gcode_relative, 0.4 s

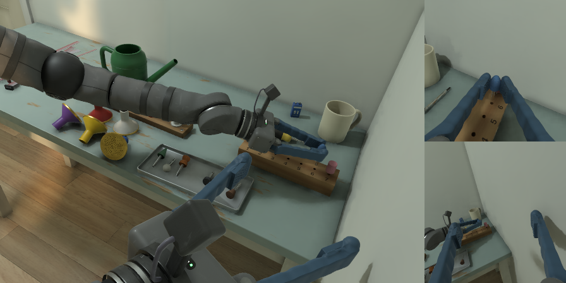R 555 -266 1096, 94 33 -11, 33 -94 -4, 124. L 844 -16 897, 86 -45 -25, -47 -88 -3, 18. Camera 380 -441 1359, 33 71 -63, 93 -37 7

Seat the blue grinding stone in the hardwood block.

T1 G91 G1 X0.0 Y0.1 Z0.0
T2 G91 G1 X-1.5 Y1.4 Z-7.9 A0.0 B0.0 C0.0 S9.9
